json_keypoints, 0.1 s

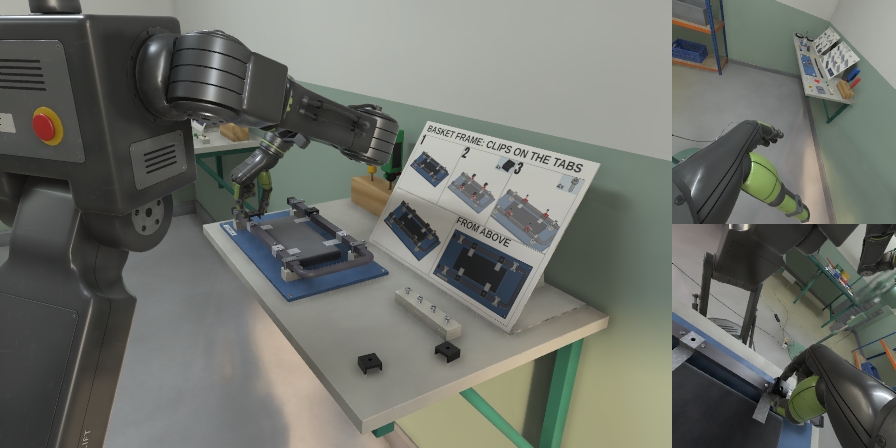R 396 -50 77, 1 1 -100, -75 66 0, 11, tips 16 29 124, 16 67 125, 6 45 63, -10 43 56, -22 42 50. L 333 482 367, 57 -51 -65, -45 -85 27, 96, tips 15 12 123, 21 -106 124, 4 -106 125, -13 -107 122, -28 -104 102. Base. Camera -515 -598 467, 87 33 -37, 36 -93 0
{"right": {"points": [394.4, -52.0, 196.5, 407.3, -60.7, 76.5, 383.7, -40.1, 76.6], "thumb": [15.9, 29.3, 124.2], "index": [15.8, 66.5, 125.1], "middle": [6.4, 44.7, 62.6], "ring": [-10.1, 43.4, 56.2], "little": [-21.9, 42.0, 50.5]}, "left": {"points": [264.0, 542.5, 444.6, 306.7, 432.5, 382.7, 358.9, 531.3, 351.7], "thumb": [15.0, 12.0, 123.1], "index": [21.1, -105.6, 124.2], "middle": [4.0, -106.2, 125.3], "ring": [-12.6, -106.9, 121.5], "little": [-28.2, -104.4, 102.2]}, "base": [0.0, 0.0, 0.000]}

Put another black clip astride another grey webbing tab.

{"right": {"points": [393.5, -50.8, 194.7, 402.3, -55.8, 74.7, 387.2, -42.7, 74.7], "thumb": [17.3, 43.3, 120.2], "index": [17.5, 53.0, 121.3], "ring": [-10.2, 43.7, 56.1], "little": [-21.5, 42.0, 50.4]}, "left": {"points": [264.0, 541.7, 445.1, 306.7, 431.7, 383.0, 359.0, 530.6, 352.3]}, "base": [-0.1, -0.1, 0.000]}
